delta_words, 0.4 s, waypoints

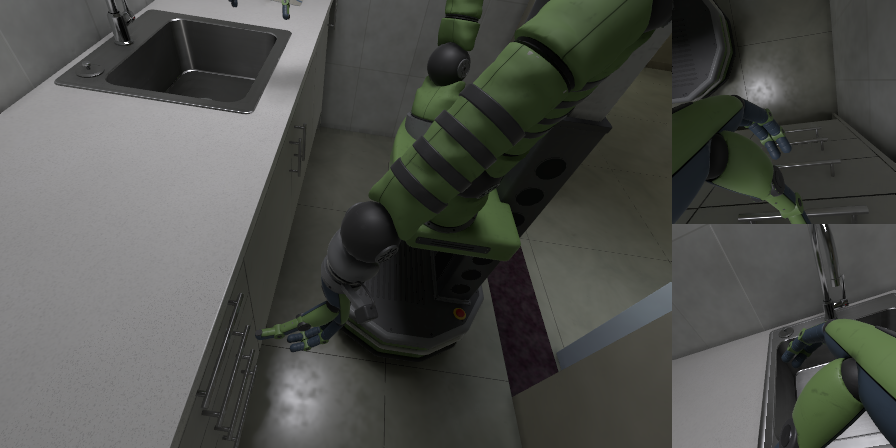R -145 302 900, -31 63 -71, -92 -1 40, 118, tips 15 -28 141, 23 110 144, 6 110 144. L -32 553 223, -78 57 -26, -54 -82 -18, 73, tips 15 3 144, 23 -85 144, 6 -85 144. Camera 1417, 8 76 65, 99 -10 0

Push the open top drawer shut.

R left 1 tipaway 0 L right 12 up 5 near 1 tipaway 0 open 26t500514499i500487500m500487500
